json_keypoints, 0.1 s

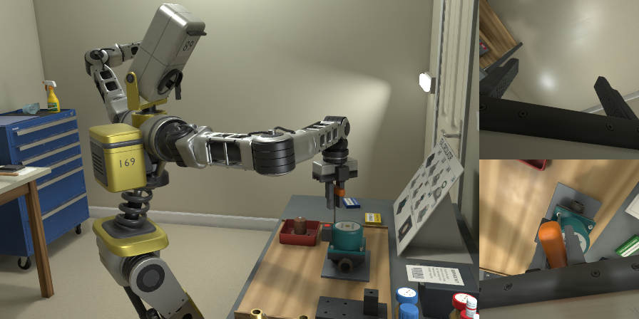R 385 -413 171, 0 -1 -100, 98 -21 0, 17. L 311 448 404, 0 0 -100, 0 100 0, 110. Base. Camera -445 -1285 615, 51 82 -25, 85 -53 -4
{"right": {"points": [385.1, -411.9, 291.1, 366.6, -408.6, 171.1, 403.0, -416.4, 171.0]}, "left": {"points": [310.5, 448.4, 523.5, 310.4, 513.4, 403.5, 310.8, 383.4, 403.5]}, "base": [0.0, 0.0, 0.000]}

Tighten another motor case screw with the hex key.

{"right": {"points": [384.9, -412.6, 289.1, 376.9, -406.4, 169.1, 392.7, -419.2, 169.1]}, "left": {"points": [310.9, 448.0, 523.7, 310.7, 513.1, 403.7, 311.2, 383.1, 403.6]}, "base": [0.0, 0.0, 0.001]}
